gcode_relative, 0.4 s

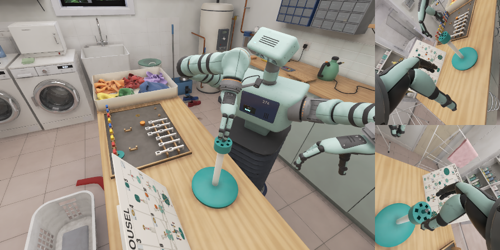R 523 43 306, 0 0 -100, 93 38 0, 70, tips 13 -2 105, 18 80 105, 3 81 105. L 502 295 309, 1 1 -100, -47 88 0, 81, tips 13 10 103, 18 -89 104, 3 -90 105. Base. Camera 935 231 647, -61 -51 -60, -66 75 2

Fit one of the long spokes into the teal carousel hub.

T1 G91 G1 X0.5 Y-0.7 Z1.8 A0.0 B0.0 C0.0 S69.8
